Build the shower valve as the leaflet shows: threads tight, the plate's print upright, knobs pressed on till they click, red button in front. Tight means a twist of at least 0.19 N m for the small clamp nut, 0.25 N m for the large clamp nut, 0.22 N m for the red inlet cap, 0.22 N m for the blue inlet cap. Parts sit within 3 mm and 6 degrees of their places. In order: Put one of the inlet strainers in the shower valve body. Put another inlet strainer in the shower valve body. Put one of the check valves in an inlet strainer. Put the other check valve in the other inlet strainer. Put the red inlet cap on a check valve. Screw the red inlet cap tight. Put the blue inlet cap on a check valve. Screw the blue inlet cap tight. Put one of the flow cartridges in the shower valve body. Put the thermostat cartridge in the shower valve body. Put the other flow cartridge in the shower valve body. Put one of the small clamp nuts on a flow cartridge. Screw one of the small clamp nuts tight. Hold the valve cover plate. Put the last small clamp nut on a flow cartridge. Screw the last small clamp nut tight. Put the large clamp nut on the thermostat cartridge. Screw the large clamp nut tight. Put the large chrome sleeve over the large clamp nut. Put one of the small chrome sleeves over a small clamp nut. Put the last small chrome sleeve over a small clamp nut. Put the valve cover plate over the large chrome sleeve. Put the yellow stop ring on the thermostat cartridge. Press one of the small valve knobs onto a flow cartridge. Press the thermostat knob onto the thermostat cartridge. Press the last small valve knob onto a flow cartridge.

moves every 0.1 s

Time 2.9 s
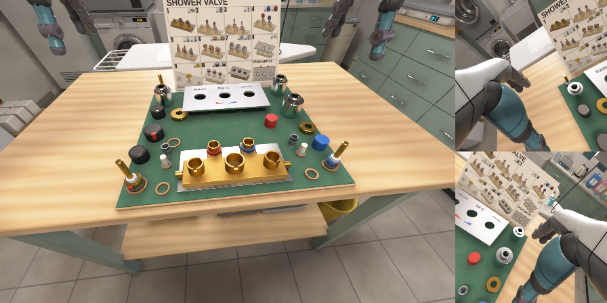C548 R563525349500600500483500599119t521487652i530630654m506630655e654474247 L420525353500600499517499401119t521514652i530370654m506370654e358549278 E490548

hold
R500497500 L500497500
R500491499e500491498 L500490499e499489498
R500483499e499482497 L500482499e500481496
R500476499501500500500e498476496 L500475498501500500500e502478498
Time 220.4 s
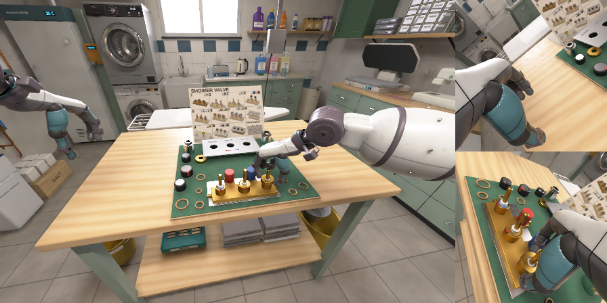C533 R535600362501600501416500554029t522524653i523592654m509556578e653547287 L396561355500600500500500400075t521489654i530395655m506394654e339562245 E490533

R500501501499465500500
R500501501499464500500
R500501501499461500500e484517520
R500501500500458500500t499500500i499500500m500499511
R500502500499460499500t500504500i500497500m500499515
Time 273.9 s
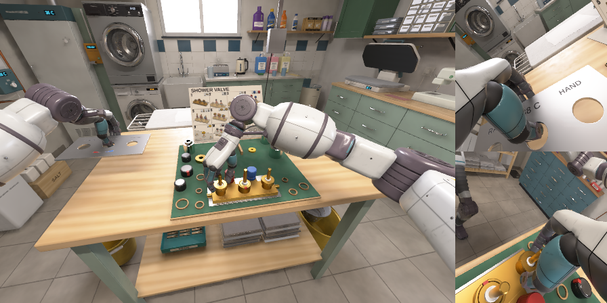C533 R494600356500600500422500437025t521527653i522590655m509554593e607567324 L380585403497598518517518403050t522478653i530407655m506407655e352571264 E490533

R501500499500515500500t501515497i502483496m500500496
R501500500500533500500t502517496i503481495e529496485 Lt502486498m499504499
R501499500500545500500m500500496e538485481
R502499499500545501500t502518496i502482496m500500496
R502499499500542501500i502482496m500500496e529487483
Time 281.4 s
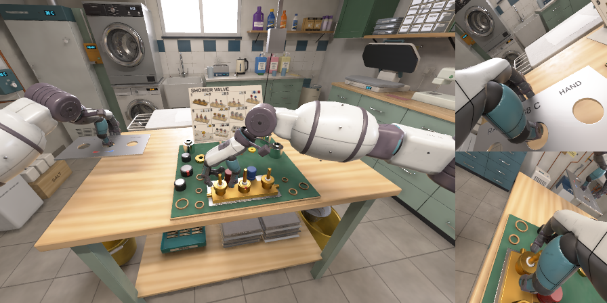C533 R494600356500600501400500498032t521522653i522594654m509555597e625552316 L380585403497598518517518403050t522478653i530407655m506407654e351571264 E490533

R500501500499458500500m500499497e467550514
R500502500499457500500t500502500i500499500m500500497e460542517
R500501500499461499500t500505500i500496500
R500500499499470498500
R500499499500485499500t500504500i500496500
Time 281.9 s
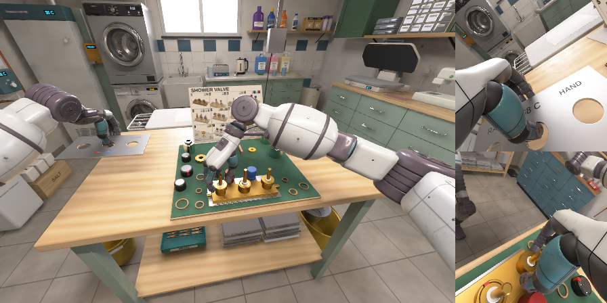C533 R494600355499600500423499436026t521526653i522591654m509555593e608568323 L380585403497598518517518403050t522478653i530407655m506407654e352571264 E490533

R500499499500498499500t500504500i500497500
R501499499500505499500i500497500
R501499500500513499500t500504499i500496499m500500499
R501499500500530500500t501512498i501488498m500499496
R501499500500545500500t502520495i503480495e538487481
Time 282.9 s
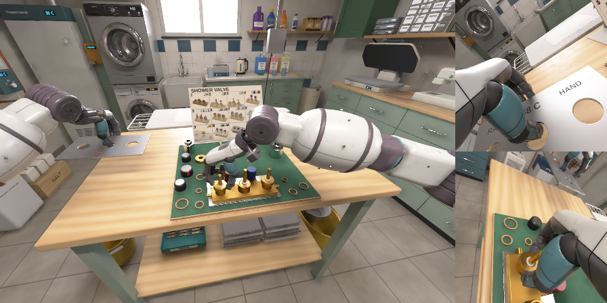C533 R494600356501600499408501539021t521529653i522588654m509554585e625560314 L380585403497598518517518403050t522478653i530407655m506407654e352571264 E490533

R500499499501537501500t503519496i502481496m500500496e503493499
R500498499501539501500t503518496i502482496m500500496
R499498499501540500500t503517496i502483496m500500497
R499499499501543499500t502516497i502484497m500501497e478503516
R499499499500547499500t503515497i502485497
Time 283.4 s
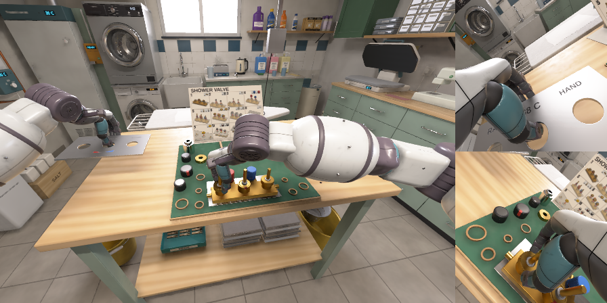C533 R494600355500600499461501592022t521529653i522588654m509555579e621559317 L380585403497598518517518403050t522478653i530407655m506407654e351571264 E490533

R499499500500551499500m500501499e455503527
R499499500500554499500t503514497i502486497
R499499500501550498500t501508499i501492499e446501526
R498500500500539498500t500501500i500499500e457484521
R499500500500524498500t500501500i500501500e473475514
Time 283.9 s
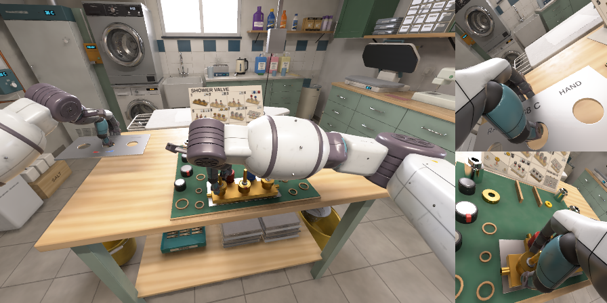C533 R494600355498600500543501591024t520527653i522589655m509556579e598559330 L380585403497598518517518403050t522478653i530407655m506407654e352571264 E490533

R500500500500507498500t501500500i500501500
R500500500500487498500t501500500i500501500e511487498
R500500500500465499500t501499500i500501500
R501499499500451500500t501496500i500505500e552493477
R502499499501447501500t501494500m500501505
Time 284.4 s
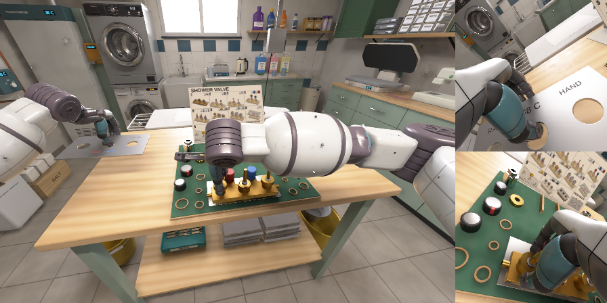C533 R493600356501600500493501600029t521524653i522593655m509556579e608552326 L380584403497598518517518403050t522478653i530407655m506407654e351571264 E490533

R501499499501448501500t500494499m500498509e549496472
R501500499500453501500t500498500i499500500m500500508
R501499500500457502500m500501506
R501500500499459502500m500500509e522498484
R500499501499462502500m500499508
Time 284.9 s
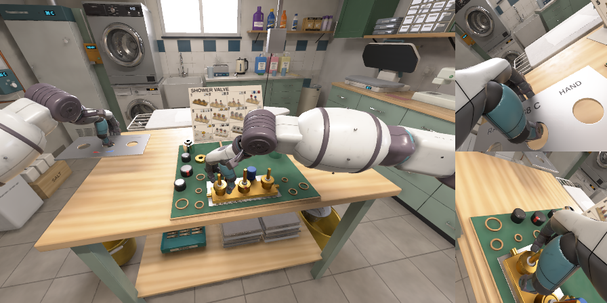C533 R494600355502600500421501561033t521521653i521594655m509555591e626550315 L380585403497598518517518403050t522478653i530407655m506407654e351571264 E490533

R500499501500463502500m499499507
R500501500499464501500m499500504
R500500501499464501500
R500500501499464501500
R500501500499461500500e478529512
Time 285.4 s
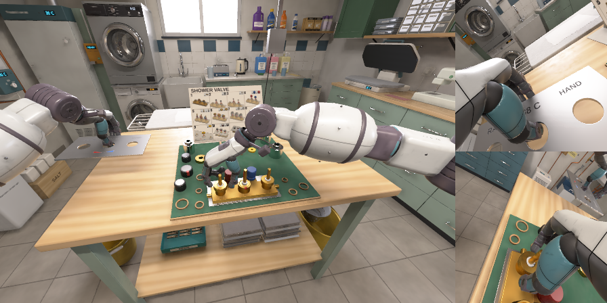C533 R494600356500600501400500497032t521521653i521594655m508554597e624553316 L380585403497598518517518403050t522478653i530407655m506407654e351571264 E490533

R500501500500457500500m500500498e468542515
R500502500499457500500t500503500i500497500m500500496
R500500500499462499500t500505500i501495500
R500499499499471499500t500505500i501495500
R500500499500484499500t500505500i501495500
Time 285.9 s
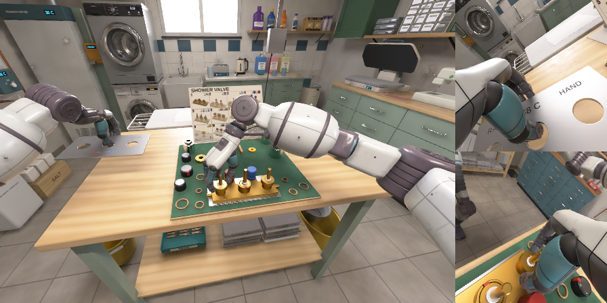C533 R494600355499600500423499436026t521526653i522590655m508554593e609565324 L380585403497598518517518403050t522478653i530407655m506407654e352571264 E490533

Rt500504500i499500500
Rt500503499i500496499
Rt501511498i502487498m501500497
Rt501518495i503479495m501499496
Rt502519495i503479495
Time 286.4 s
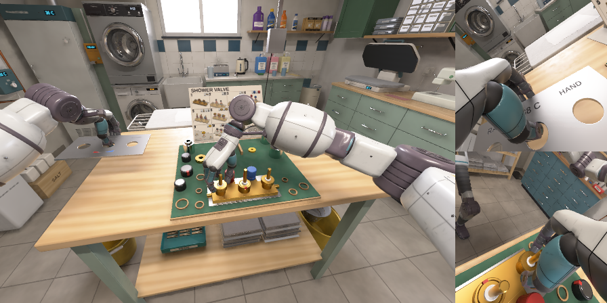C533 R494600355500600500425500434021t522529653i522588654m509553590e607565325 L380585403497598518517518403050t522478653i530407655m506407654e352571264 E490533

R501499500500501500500i503479495m500500496
R501499500500517500500t501519496i503480496m500500496
R501499500500536499500t501518496i503481496m500500496
R501499499500544500500t501518496m500500496
R501499499501544501500t501516497i502483496m500500496e535491480
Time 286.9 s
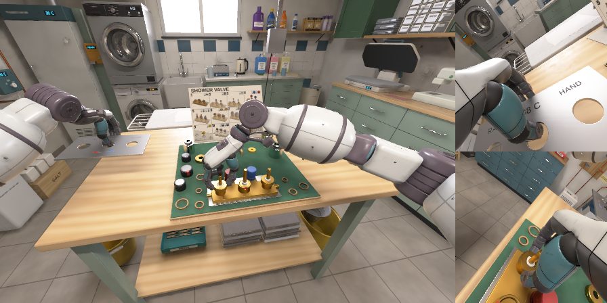C533 R493600355501600499402501480021t521529653i523588655m509553584e616565320 L380585403497598518517518403050t522478653i530407655m506407654e351571264 E490533

R501499500501542501500t502514497i502484496m500500496
R501498500501540501500t502513498i501485497
R501498499501539501500t502512498i501486498m500501498
R501498499501539501500i501487498m500501498e508502494
R500498500501539501500m500502498
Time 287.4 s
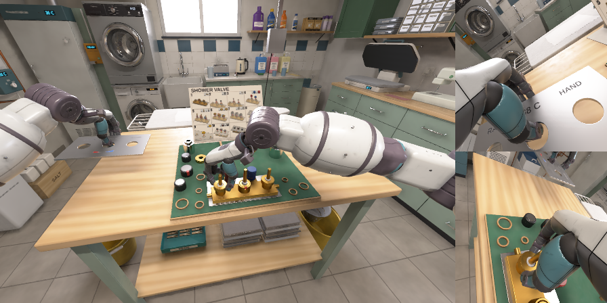C533 R494600355500600499415501553022t521529653i522588655m509554580e626562314 L380585403497598518517518403050t522478653i530407655m506407654e352571264 E490533

R500499500501541500500t501509498i502488497
R500499499501543500500t501508499i502490498
R500499499501545500500t500506499i501492499e475503516
R499499499500547499500t501508499i501491499
R499499500500548499500t501509498i501490498e454503526
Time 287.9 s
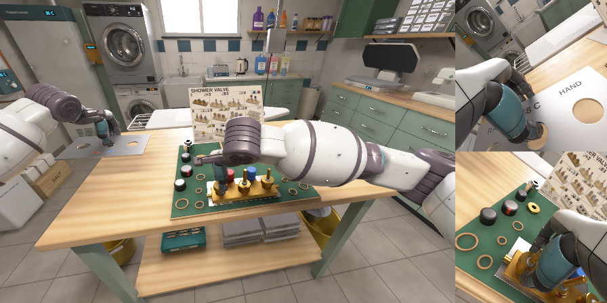C533 R494600355499600499482501598023t521528653i523588655m509556579e616565320 L380585403497598518517518403050t522478653i530407655m506407654e351571264 E490533

R499499500500549499500t501508498i501491498
R500499500500545498500t500505499i500495499e450504523
R499499499500536498500t500501500i500500501e461482520
R499499499500526498500t501500500i500501500e474458517
R500499499500511498500t501500500i500501500e489459510 Lt502485498m500503500
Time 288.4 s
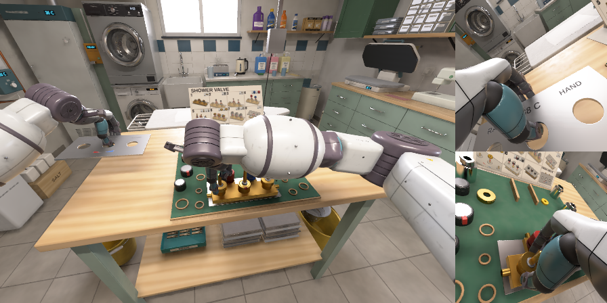C533 R494600356499600500546501589026t520526653i523589655m509556579e596559331 L380585403497598518517518403050t522478653i530407655m506407654e352571264 E490533

R500500499500494498500t501500500i500501500e503472502
R500500500500473499500t501499500i500501500
R501499500500455500500t501496500i500504500e547490480
R501499499500448500500t500495500i499505499m500500503
R501498499501447501500i499504500m500499511e552496471
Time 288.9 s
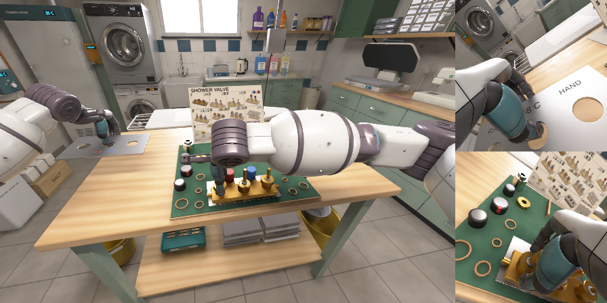C533 R493600355502600500481501598032t521523653i522594655m509555580e611549325 L380584403497598518517518403050t522477653i530407655m506406655e351571264 E490533

R501499499500451502500i499501500m500499512
R501499500500455502500m500500509
R500500500500459502500m499501507
R500500501500462502500m499501508e517498488
R500500500499464501500m499501507
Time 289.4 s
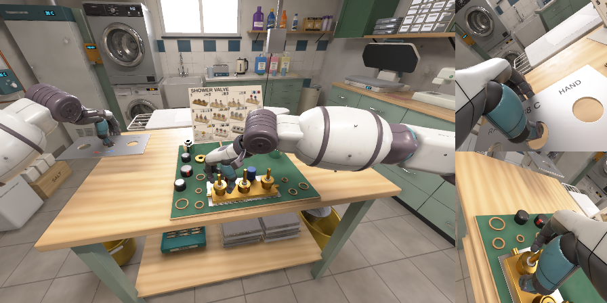C533 R494600355501600501416501555033t521521653i521595655m508555595e626548315 L380585403497598518517518403050t522477653i530407655m506406655e351571264 E490533

R500499500499465501500m500500505
R500500501499465501500
R500500501499465501500
R500500501499464500500m500500498e485525509
R500501500499460500500m500500496e473545513
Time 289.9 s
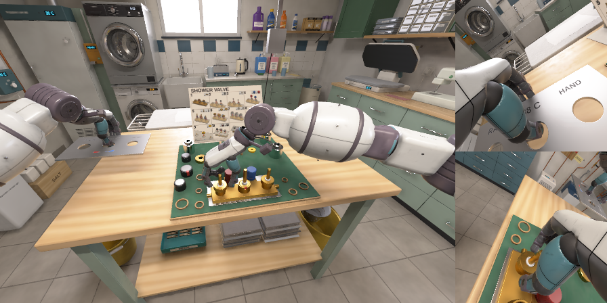C533 R494600356500600501401500490033t521521653i521595655m508555597e623553317 L380585403497598518517518403050t522477653i530407655m506406655e351571264 E490533

R500502500499457500500t500501500i500498500m500500495e462550516
R500501500499459499500t500504500i501495500
R500500499499464499500t500505500i501494500
R499499499499477499500t500505500i500497500
R500500499t500504500i500499500
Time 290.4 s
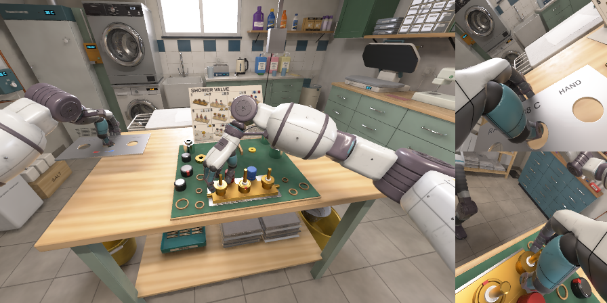C533 R494600355499600500424499436026t521526653i522590655m508554593e608567324 L380585403497598518517518403050t522477653i530407655m506406655e352571264 E490533

R501500499500502499500t500504500 Lt500486497
R501500500500508499500t501504499i501493499m500500499
R501500499500522499500t501512498i502484497m500500496
R500500499500539500500t502518495i503477494e532495483
R501499500500546501500t501517496i502480495m500500496e538486480
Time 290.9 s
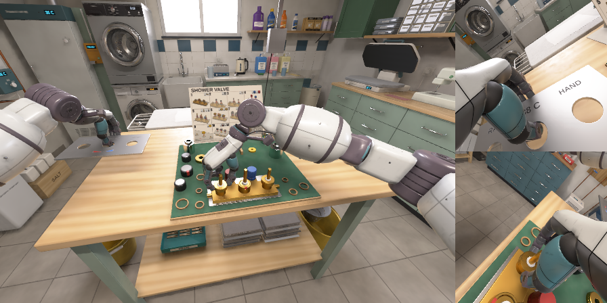C533 R494600355501600500404501473022t521528653i523588654m508555589e615566320 L380585403497598518517518403050t522477653i530407655m506406655e352571264 E490533

R502498500500544502500t501518496i502481496m500500496
R501498500501540502500t501516496i502482496m500500496
R501498500501538501500t502515497m500500496e518490489
R500498499501537501500i502483496m500500496e512483494
R500498499501537501500t501513498i502484497m500500496
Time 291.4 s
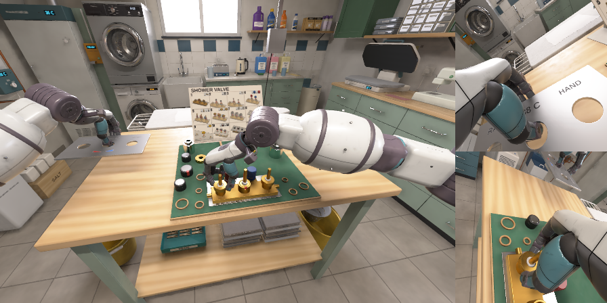C533 R494600355501600499411501545022t522528653i522588655m508555583e626559314 L380585403497598518517518403050t522477653i530407655m506406655e352571264 E490533

R501498499500538501500i502485497m500500496
R501498499500540500500i502486497m500500496
R500498500501542500500t501511498m500501497e482500513
R499499500501545499500t501510498i502487497
R500499500500549499500t501509498i501489498
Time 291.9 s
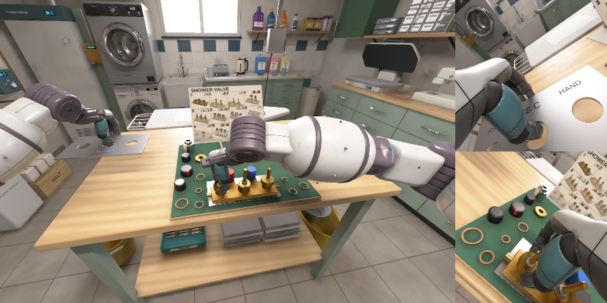C533 R494600355499600499470501595023t521528653i523588655m508556579e619559319 L380584403497598518517518403050t522477653i530407655m506406655e351571264 E490533

R500499500500552499500e451504527
R499499499500553498500t501508499i501491499e444503528
R499499499501545498500t500503500i500497500e450493524
R499499499500533498500t500501500i500501500e464478518
R500499499500515498500t501500500e482477510
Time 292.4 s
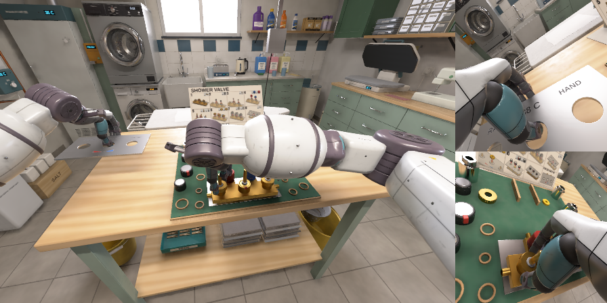C533 R494600355498600500545501589025t520527653i522589655m508556579e597558330 L380585403497598518517518403050t522477653i530407655m506406655e352571264 E490533

R500499499500498498500t501500500i500501500
R501500500500475498500t501499500
R501500500500456499500t500497500i500502500e545491481
R501499499501448500500t500494500i500504500m500500503
R501498499501447501500m500496507e552494472
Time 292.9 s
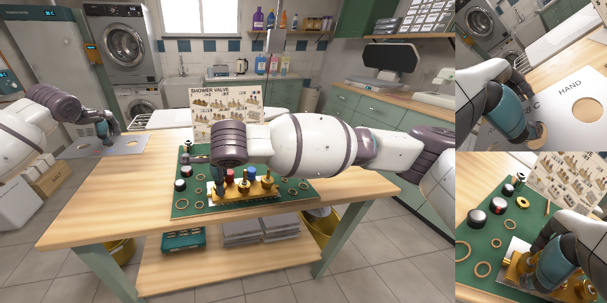C533 R493601356502600500483500598031t521523653i522593655m508556580e610552325 L380585403497598518517518403050t521477653i530407655m506406655e351571264 E490533

R501499499500451502500t500497500m500500509
R501499500499455502500m500497511
R500500500500458502500t500501500m500502513e526498482
R500499500500461502500m500502512
R500499500499463502500
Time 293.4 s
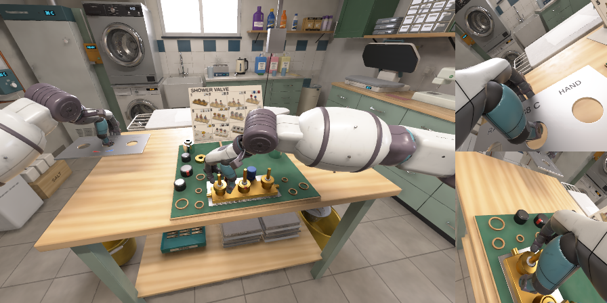C533 R494600355502600501417501555032t521522653i522594655m508555597e626550315 L380585403497598518517518403050t521477653i530407655m506406655e351571264 E490533

R500500501499464501500m500502505
R501500501499464501500m500502502
R500500501499464501500m500500499
R500500501499463501500m500499496e483519510
R500500500499459500500m500498494e473539513
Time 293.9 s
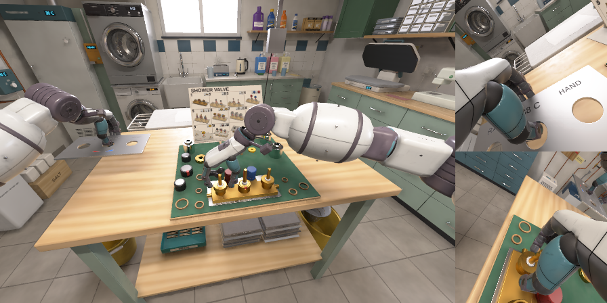C533 R494600356500600501401500489032t521522653i522594655m509555597e623555317 L380585403497598518517518403050t521477653i530407655m506406655e351571264 E490533

R500501500499456500500t500501500i500498500m500499495e463539517
R500502500499459499500t500505500i500494500
R499500500500465499500i500494500 Lt502486498m500504498
R499499499500477499500t500505500i500498500
R500499499499491499500t500504500
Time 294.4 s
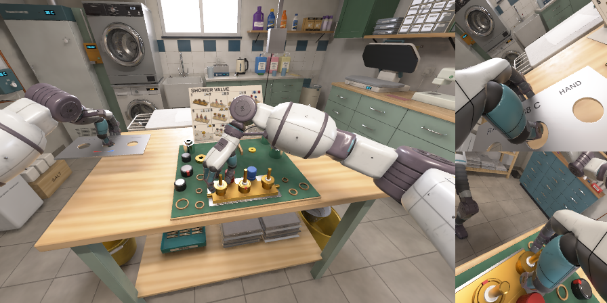C533 R494600355499600501424500434026t521526653i522590655m509555593e608566324 L380585403497598518517518403050t522477653i530407655m506406654e352571264 E490533

Rt500503499i501494499m500500499
Rt501510498i502486498m500499496
R500500500500501500500t502516496i503480495
R500500500500517500500t501515497i502482496m500499496
R501500500500536499500m500500496e532495484
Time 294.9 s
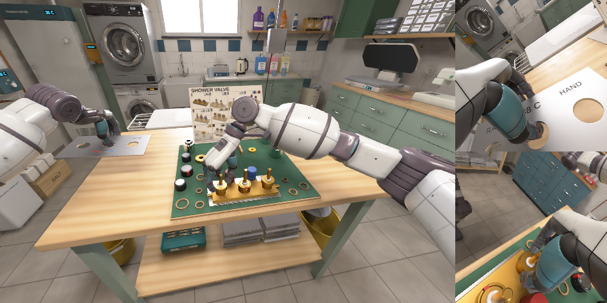C533 R494600355501600500414500449022t522528653i523587655m509554589e610566323 L380585403497598518517518403050t522477653i530407655m506407654e352571264 E490533

R502499500500544500500i501485497m500500496
R502499500501544501500m500500496
R501499500501542501500t501514497i502485497m500500496
R501499500501540502500t501512498i502486497m500500496e524490485
R501499500501539502500t501511498i502487498m500500496e516496489 Lt500486498m500504500
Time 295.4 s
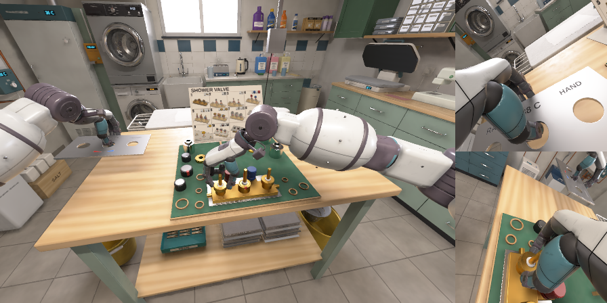C533 R494600355501600499403501526022t521528653i522588655m509554583e624561315 L380585403497598518517518403050t522477653i530407655m506407654e352571264 E490533

R501499499501539501500t501510498i502488498m500500496
R501499499500539500500i501489498m500501497
R500499499500541500500t501508499
R500499499501543500500t501507499i501490498m500502499
R500499500501545500500t501507499m500501499
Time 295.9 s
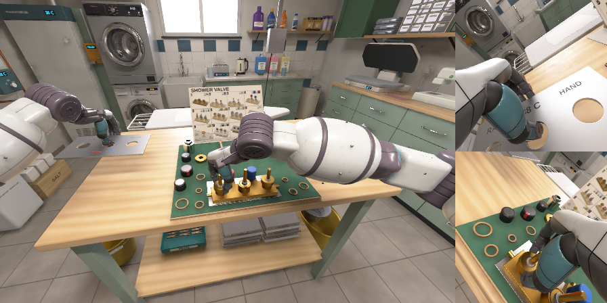C533 R494600355499600499449501586023t521528653i522588655m509556579e623563316 L380585403497598518517518403050t522477653i530407655m506406655e352571264 E490533

R500499500501547499500t501507499i501491499e465504522
R500499499500548499500t501507499
R499499499500549498500e449506526
R500500500500546498500t501505499i501495499e449503524
R499500499500536498500t500501500i500499500e461481521
